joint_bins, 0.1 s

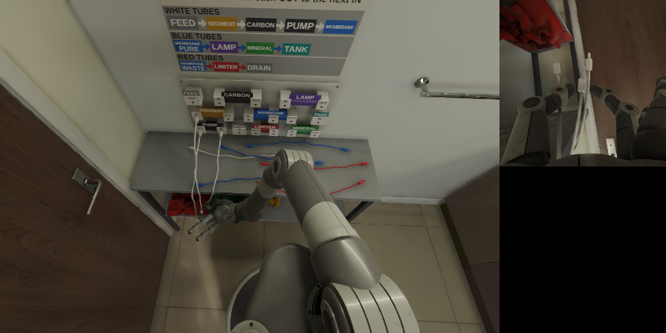R joints -31 105 17 77 96 51 81, 288 537 657, -19 83 -52, -98 -9 20, 26, tips 0 -26 176, 30 124 157, 0 23 178, -30 125 157. Torso joints 928. Base. Head 22 60. Camera 2 182 1781, 47 19 -86, 37 -93 0

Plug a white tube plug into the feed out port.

128 128 128 128 128 128 128 30 128 130 128 128 128 128 128 126 128 128 128 128 128 128 128 128 128 128
